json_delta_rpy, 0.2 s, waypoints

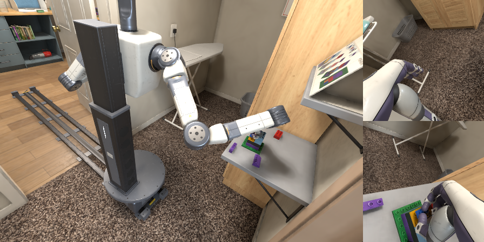R 204 -643 70, 10 -12 -99, 81 59 1, 0, tips 18 35 106, 19 54 108, 6 45 63, -10 42 56, -22 42 51. L 320 300 -10, 0 0 -100, -77 64 0, 96, tips 15 12 123, 21 -106 124, 4 -106 125, -13 -107 122, -28 -104 102. Camera -552 -631 610, 71 37 -60, 53 -85 10

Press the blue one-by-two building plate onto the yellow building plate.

{"right": {"position": {"x": -0.1, "y": 0.0, "z": -12.0}, "rotation": {"roll": 0.4, "pitch": 0.7, "yaw": 0.0}, "thumb": {"thumb_x": 0.2, "thumb_y": 4.3, "thumb_z": -2.3}, "index": {"index_x": 0.4, "index_y": -3.9, "index_z": -2.4}, "middle": {"middle_x": 0.0, "middle_y": 0.0, "middle_z": -0.1}, "ring": {"ring_x": -0.2, "ring_y": 0.3, "ring_z": -0.4}, "little": {"little_x": 0.7, "little_y": -0.9, "little_z": 0.8}}, "left": {"position": {"x": -0.1, "y": 0.0, "z": -0.4}, "rotation": {"roll": 0.0, "pitch": 0.0, "yaw": -0.1}}}
